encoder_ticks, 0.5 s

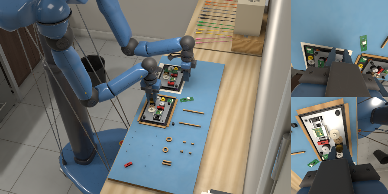R joints -40 3 108 0 -111 130, 363 18 78, 0 1 -100, -100 0 0, 23. L joints 0 12 99 0 -110 1, 501 212 89, 0 0 -100, 0 -100 0, 26. Torso joints 720. Base. Camera 821 -1246 1400, -26 67 -70, 95 30 -7
1598,2083,3274,2050,790,3525,23,2043,2182,3170,2048,793,2055,26,720,0,0,2048

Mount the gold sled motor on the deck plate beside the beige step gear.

1598,2081,3270,2050,796,3523,17,2043,2182,3169,2048,793,2055,26,720,0,0,2048
